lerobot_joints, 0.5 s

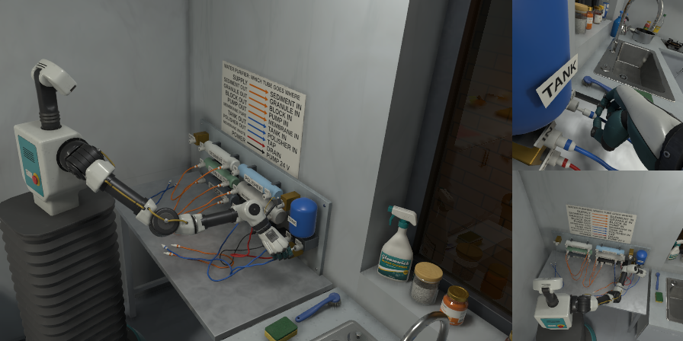R joints 29 44 56 1 -67 96, 473 -718 941, 40 -10 -91, -24 -97 0, 0, tips 17 37 107, 20 53 108, 7 45 63, -10 43 56, -22 42 51. Torso joints 397. Base. Camera -667 -1534 1970, 68 59 -44, 67 -74 5
{"j1.pos": 29.2, "j2.pos": 43.6, "j3.pos": 55.8, "j4.pos": 1.0, "j5.pos": -67.1, "j6.pos": 96.2, "grip.pos": 0, "thumb_x.pos": 16.6, "thumb_y.pos": 36.6, "thumb_z.pos": 106.7, "index_x.pos": 19.9, "index_y.pos": 52.6, "index_z.pos": 108.3, "middle_x.pos": 6.7, "middle_y.pos": 44.8, "middle_z.pos": 62.6, "ring_x.pos": -10.1, "ring_y.pos": 42.8, "ring_z.pos": 55.8, "little_x.pos": -21.8, "little_y.pos": 41.6, "little_z.pos": 50.9, "t1.pos": 396.9, "forward.pos": 0.0, "left.pos": 0.0, "turn_left.pos": 0.0}

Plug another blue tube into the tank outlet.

{"j1.pos": 33.1, "j2.pos": 42.4, "j3.pos": 51.3, "j4.pos": -1.0, "j5.pos": -65.5, "j6.pos": 94.7, "grip.pos": 0, "thumb_x.pos": 18.1, "thumb_y.pos": 43.1, "thumb_z.pos": 103.7, "index_x.pos": 20.4, "index_y.pos": 46.1, "index_z.pos": 104.9, "middle_x.pos": 6.7, "middle_y.pos": 44.0, "middle_z.pos": 63.2, "ring_x.pos": -10.2, "ring_y.pos": 42.6, "ring_z.pos": 55.8, "little_x.pos": -21.2, "little_y.pos": 40.8, "little_z.pos": 51.2, "t1.pos": 396.9, "forward.pos": -0.2, "left.pos": 0.0, "turn_left.pos": -0.1}
